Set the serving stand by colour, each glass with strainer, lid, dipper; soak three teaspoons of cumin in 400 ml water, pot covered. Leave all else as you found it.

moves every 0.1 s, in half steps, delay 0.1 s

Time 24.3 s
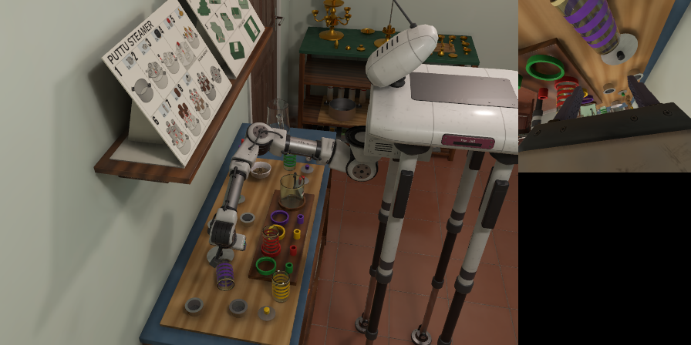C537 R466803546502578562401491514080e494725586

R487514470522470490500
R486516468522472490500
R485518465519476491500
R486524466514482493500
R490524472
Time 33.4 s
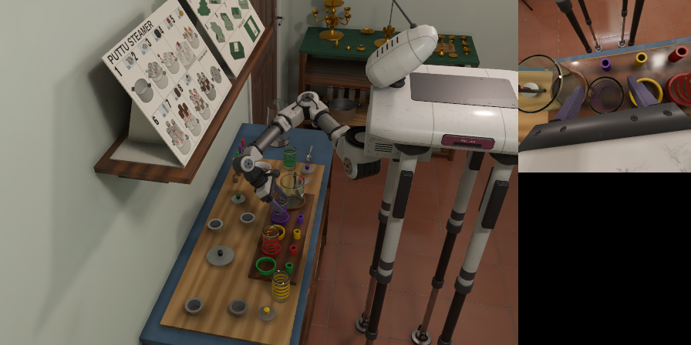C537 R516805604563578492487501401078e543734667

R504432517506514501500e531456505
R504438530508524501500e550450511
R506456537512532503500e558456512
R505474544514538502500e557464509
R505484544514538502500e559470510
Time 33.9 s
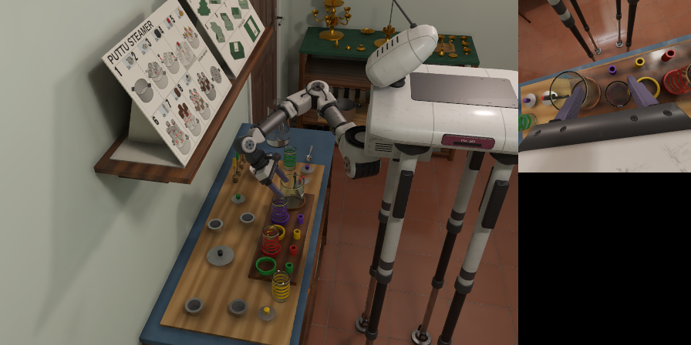C537 R517790609560579488472506404078e552723669

R504488545514538502500e556472507
R505494544514538504500e556478507
R503498545514538504500e555478504
R504500545514538504500e553484503
R504500545514538502500e554510510
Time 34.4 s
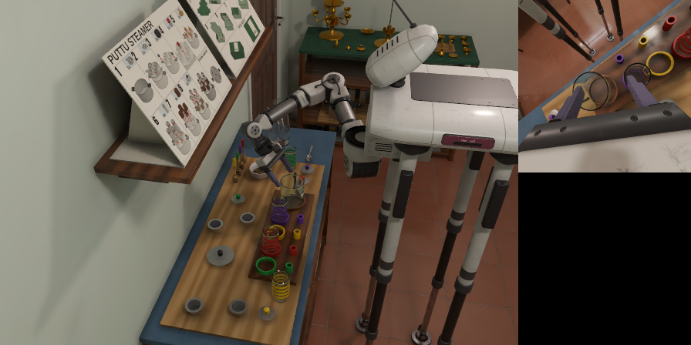C537 R518787622551583478439517423078e569716671

R504502545514538502500e554518512
R502504546514538504500e550506506
R502506546514538504500e546488498
R504506547514538502500
R504508547516538503500e545508502
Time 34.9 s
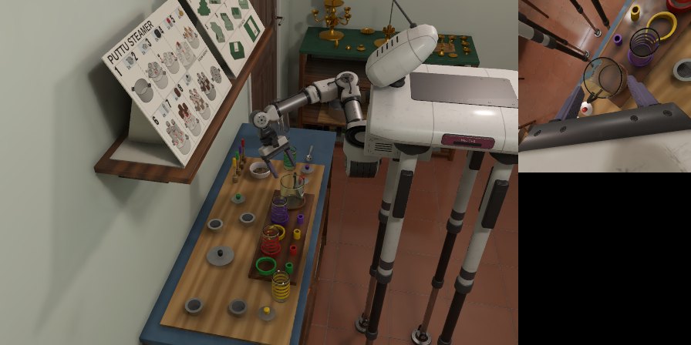C537 R519788633540587472416523450078e582716672

R504508547515538504500e548520505
R504508545514538504500
R504506547514538504500
R504508547514538502500
R503508549514538502500
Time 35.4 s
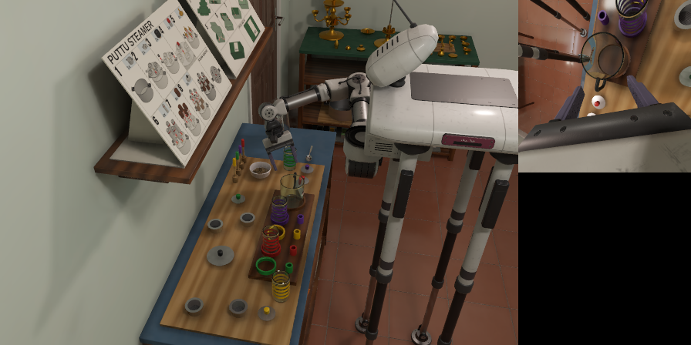C537 R520790644529592472405524481078e591718672

R503508549514538504500e538516499
R503506549514538504500e538518499
R504508547514538504500
R503508549516538503500
R503508549516538503500
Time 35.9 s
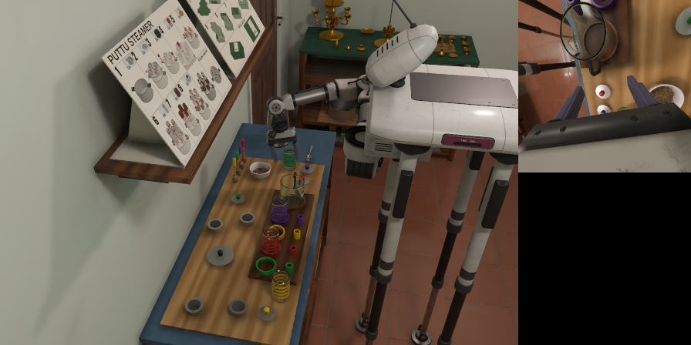C537 R521792658516596476404521520078e601720670

R505506550514538504500
R505508550514538504500e522486490
R505508550514538504500e523498492
R505508550514538502500e522518499
R505508550514538504500
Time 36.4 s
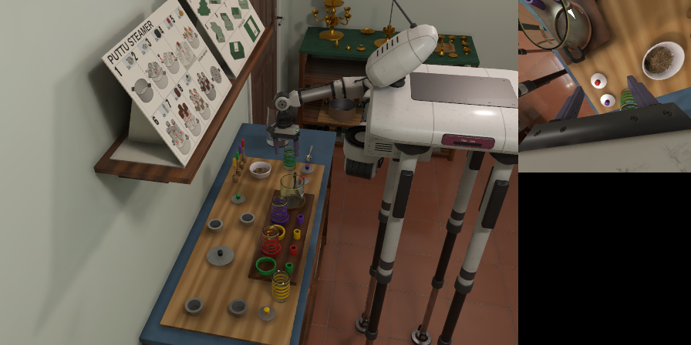C537 R523794670508598484415515550078e606718669

R505508550514538504500
R505508550516538503500
R506510553514538502500
R506512557512534503500
R508516567510526502500e504502500
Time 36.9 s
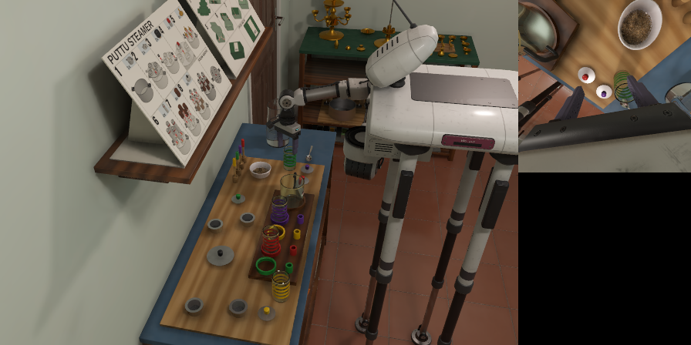C537 R524796683502600495436505577078e610720668

R508518562506516501500e501508503
R507520551504506502500e496510505
R504518532
R502514516
R500508504
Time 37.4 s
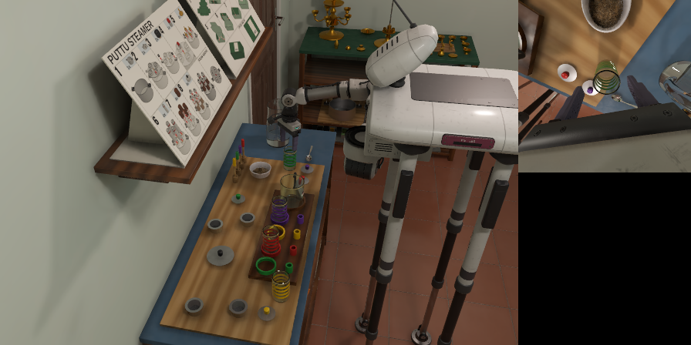C537 R526800696500600500447500585078e610722669

R500504500
hold
R500500500
hold
R504508502
R510522502502500501500
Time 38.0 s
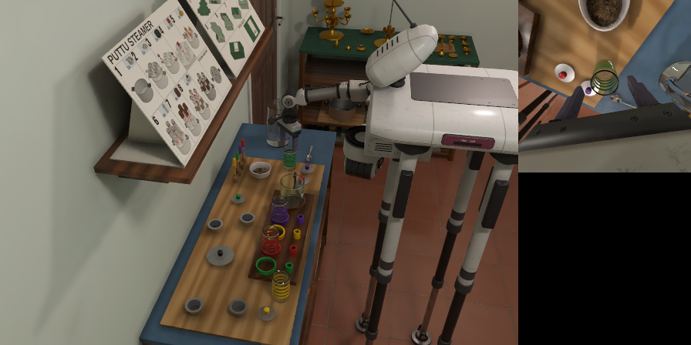C537 R526801697500600500447500585078e610723669

R512536503
R506548501
R502548501
R498538499e493516506
R500522500e495504502
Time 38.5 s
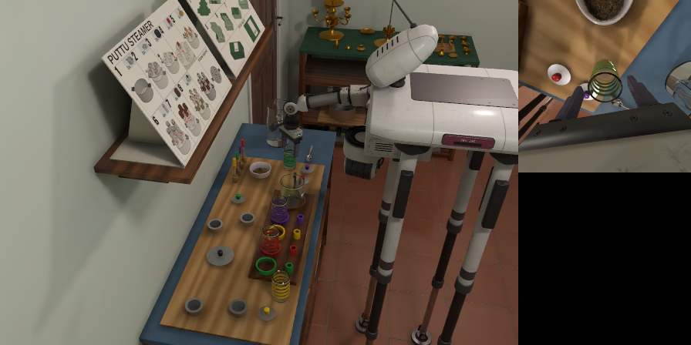C537 R528810697500600501446499584078e611728670

hold
R500502500
hold
hold
R500500500500500500473
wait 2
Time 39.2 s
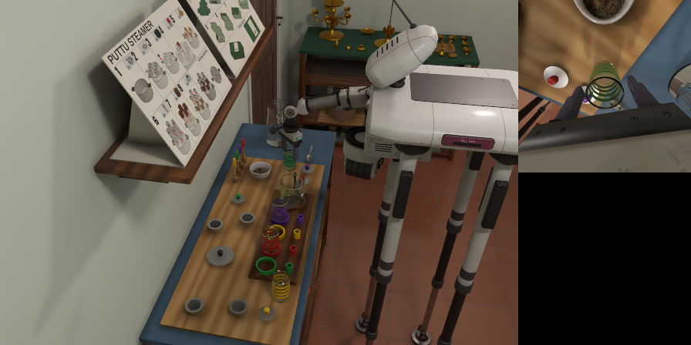C537 R528813697500600501446499584078e610729670

hold
hold
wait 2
R500500500500500500493
R500486500
R501462498
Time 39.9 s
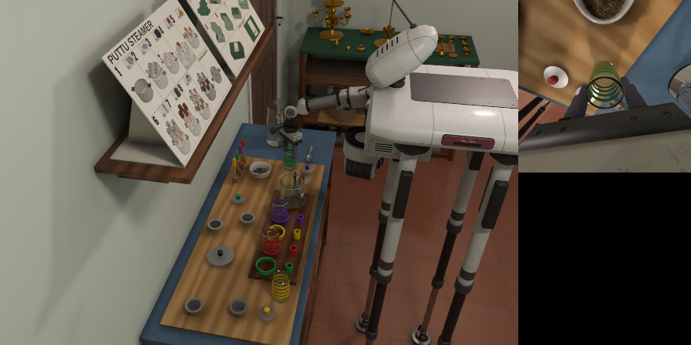C537 R528813697500600501446499584057e610729670

R499432493
R496406485e504446485
R490396472
R484396456501500498500e501460487
R479410439e501482494
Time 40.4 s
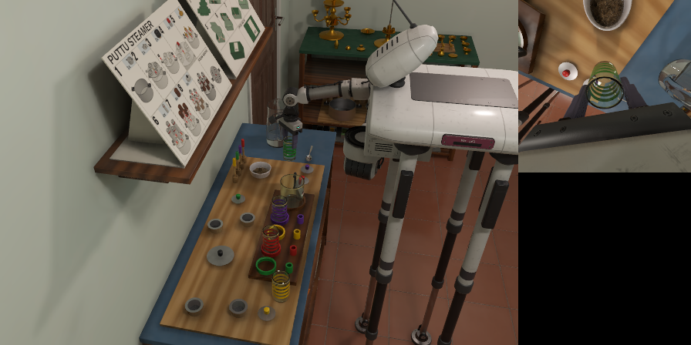C537 R527796694499600501447499585057e612719667

R475424422e496498500
R471442409e491504505
R469458400e481494505
R470474393e472488505
R469486391e466508514
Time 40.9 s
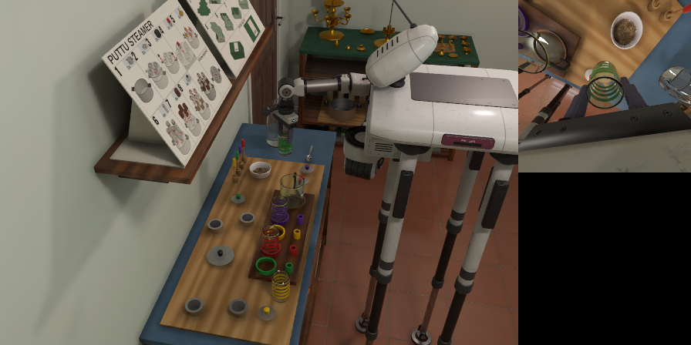C537 R520778674500600502447499585057e610717667

R469490389e458512517
R471494390e451498512
R474492389498500499500e446478505
R477492388e434498511
R478492388e426510514
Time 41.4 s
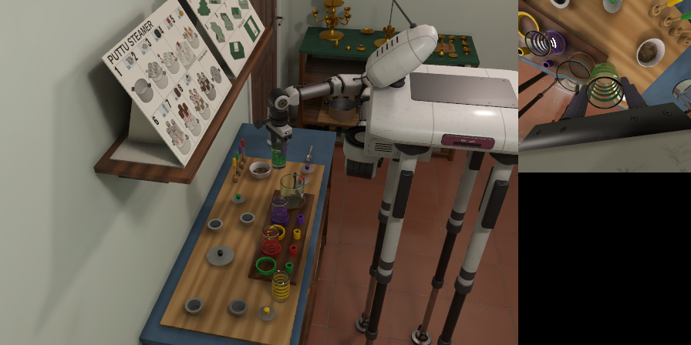C537 R512775646500600501447499585057e599715669

R478494390
R480494389
R481492387e402502499
R484492386e396504494
R483494388e393494485
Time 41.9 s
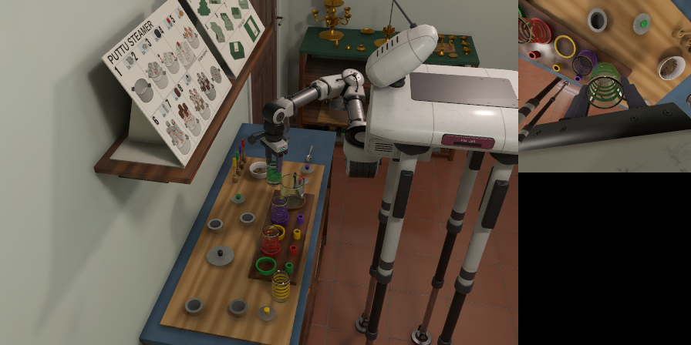C537 R506773614500600501447499585057e572715671

R485492387e384502476
R488492386e384500470
R490492387498500499500e380506459
R492494388e382506449
R493496386
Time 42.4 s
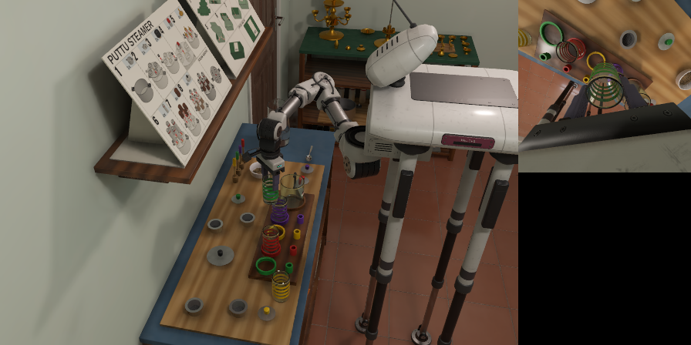C537 R502771584500600500447500585057e543715662

R494500387e390502431
R495510389e391514425
R497526390
R497546401
R500566413
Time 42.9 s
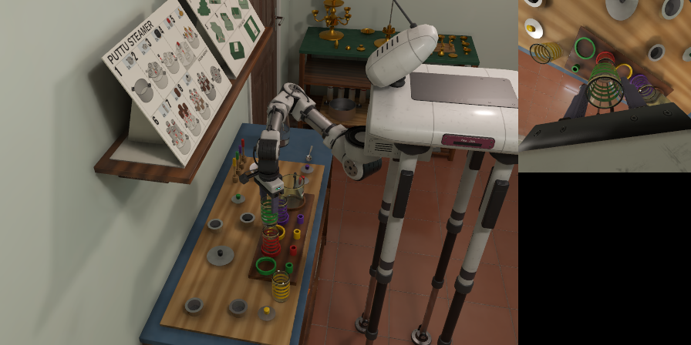C537 R500774558500600500447500585057e521717646

R500580435498500499500
R500588459e461532459
R501578478e476528474
R501556492
R501532498
